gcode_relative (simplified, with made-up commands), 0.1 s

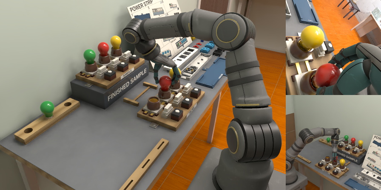R 400 -194 95, 0 0 -100, -85 -53 0, 42, tips 12 11 105, 20 66 105, 5 65 106. Base. Camera 26 560 578, 44 -71 -54, -85 -53 0

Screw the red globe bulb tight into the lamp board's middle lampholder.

G91 G1 X0.2 Y0.0 Z0.6 A-0.3 B-0.2 C4.2 S49.3
M100 (thumb) 0.2 -2.2 0.0
M100 (index) -0.2 2.5 0.0
M100 (middle) 0.0 5.2 0.0
